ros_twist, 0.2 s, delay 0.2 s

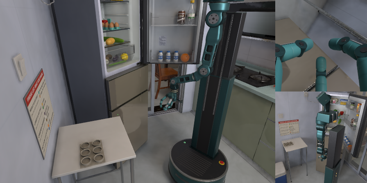R 231 -256 782, 68 -15 -72, 67 -26 69, 30, tips 0 -24 153, 20 11 153, -20 12 153. Base. Camera 1269 509 1529, -63 -65 -42, -71 70 -2

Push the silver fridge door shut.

twist: {linear: {x: -0.002, y: -0.003, z: 0.003}, angular: {x: 0.00, y: 0.00, z: 0.00}}
gripper: {position: 0.030}
thumb: {thumb_x: 0.000, thumb_y: 0.000, thumb_z: 0.000}
index: {index_x: 0.000, index_y: 0.000, index_z: 0.000}
middle: {middle_x: 0.000, middle_y: 0.000, middle_z: 0.000}
cmd_vel: {linear: {x: -0.155, y: 0.009}, angular: {z: -0.63}}
